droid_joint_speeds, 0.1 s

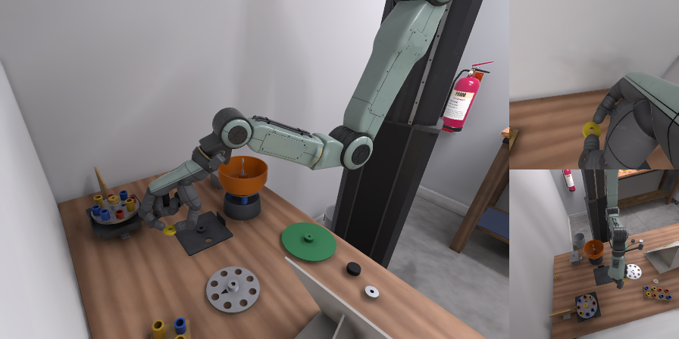R joints 32 12 100 -4 -71 34, 607 -298 991, 27 16 -95, 51 -86 1, 10, tips 23 35 129, 24 75 131, 8 53 79, -13 51 70. Torso joints 783. Base. Camera 885 104 1401, -73 -49 -48, -57 82 3

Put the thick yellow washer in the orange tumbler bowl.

[0.42, -0.23, 0.69, 0.46, -0.46, -0.61, 1.00, 0.000, 0.000, 0.000, 0.000, 0.000, 0.000, 0.000, 0.000, 0.000, 0.000, 0.000, 0.000, 0.000, 0.000, 0.000, 0.00]
